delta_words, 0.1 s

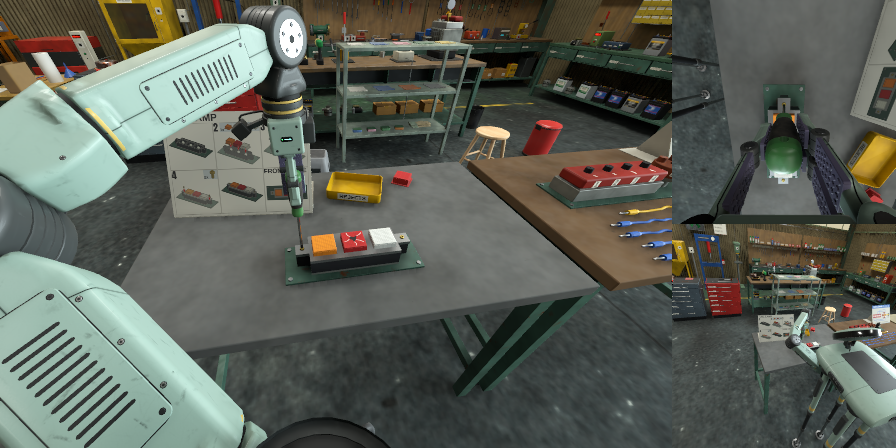R -82 279 433, 1 100 0, -17 0 99, 31. Base. Head -7 40. Camera 496, 0 64 77, 100 0 0

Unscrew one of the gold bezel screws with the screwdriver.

R down 3 tipaway 0 close 4
